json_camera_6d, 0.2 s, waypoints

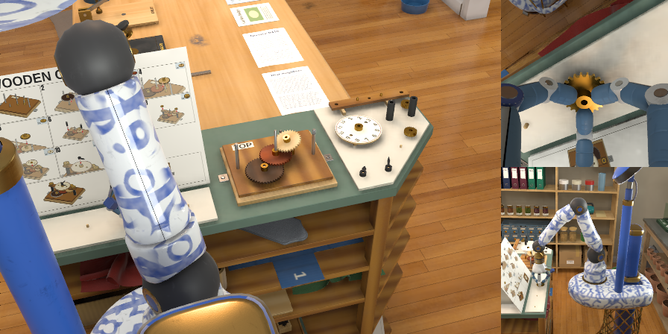R -224 98 1212, 5 76 65, -69 -44 57, 18, tips 0 -17 132, 14 8 133, -15 9 132. Base. Camera 1788, -5 -76 -65
{"arm": {"position": [-0.224, 0.098, 1.212], "rotation": [-0.722, 0.480, -0.499, -0.690, -0.441, 0.574], "gripper": 0.018, "thumb": [0.000, -0.017, 0.132], "index": [0.014, 0.008, 0.133], "middle": [-0.015, 0.009, 0.132]}, "base": [0.000, 0.000, 0.000]}

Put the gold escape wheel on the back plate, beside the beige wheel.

{"arm": {"position": [-0.224, 0.097, 1.212], "rotation": [-0.721, 0.480, -0.499, -0.691, -0.442, 0.573], "gripper": 0.010, "thumb": [0.000, -0.013, 0.132], "index": [0.010, 0.006, 0.133], "middle": [-0.011, 0.007, 0.132]}, "base": [0.000, 0.000, 0.000]}
